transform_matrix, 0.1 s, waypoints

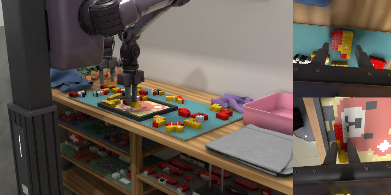R 326 -22 69, 0 0 -100, 100 -1 0, 22. L 495 377 56, 0 0 -100, 100 0 0, 58. Base. Camera -691 -1253 538, 64 72 -28, 74 -67 -2
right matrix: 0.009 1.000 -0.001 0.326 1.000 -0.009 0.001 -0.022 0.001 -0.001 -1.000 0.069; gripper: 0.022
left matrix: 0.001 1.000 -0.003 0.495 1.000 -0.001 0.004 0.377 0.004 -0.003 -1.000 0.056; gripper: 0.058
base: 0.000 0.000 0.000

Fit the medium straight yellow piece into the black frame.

right matrix: 0.018 1.000 -0.001 0.326 1.000 -0.018 0.003 -0.022 0.003 -0.001 -1.000 0.069; gripper: 0.000
left matrix: 0.005 1.000 -0.003 0.495 1.000 -0.005 -0.001 0.377 -0.001 -0.003 -1.000 0.054
